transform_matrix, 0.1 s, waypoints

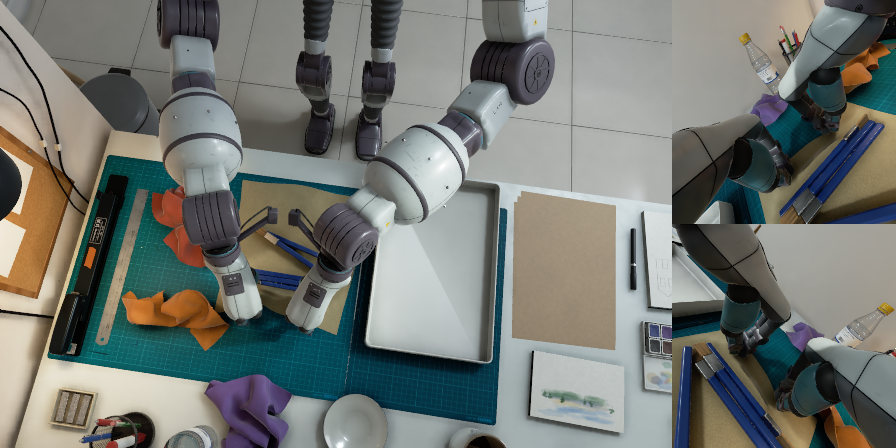R 804 -102 24, -2 -1 -100, 95 30 -2, 0, tips 20 51 154, 30 62 155, 5 60 154. L 802 18 27, -2 2 -100, -95 31 3, 0, tips 20 -53 154, 31 -64 155, 6 -61 154. Base. Camera 924 78 1038, -29 -3 -96, -14 99 1
right matrix: -0.303 0.953 -0.017 0.804 0.953 0.303 -0.013 -0.102 -0.007 -0.020 -1.000 0.024; gripper: 0.000; thumb: 0.020 0.051 0.154; index: 0.030 0.062 0.155; middle: 0.005 0.060 0.154
left matrix: -0.309 -0.951 -0.022 0.802 -0.951 0.309 0.016 0.018 -0.008 0.026 -1.000 0.027; gripper: 0.000; thumb: 0.020 -0.053 0.154; index: 0.031 -0.064 0.155; middle: 0.006 -0.061 0.154
base: 0.000 0.000 0.000

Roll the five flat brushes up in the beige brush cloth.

right matrix: -0.303 0.953 -0.014 0.804 0.953 0.303 -0.014 -0.102 -0.009 -0.018 -1.000 0.022; thumb: 0.023 0.073 0.146; index: 0.029 0.051 0.150; middle: 0.006 0.056 0.152
left matrix: -0.309 -0.951 -0.022 0.802 -0.951 0.309 0.016 0.018 -0.008 0.026 -1.000 0.026; thumb: 0.023 -0.072 0.146; index: 0.029 -0.050 0.149; middle: 0.006 -0.057 0.152
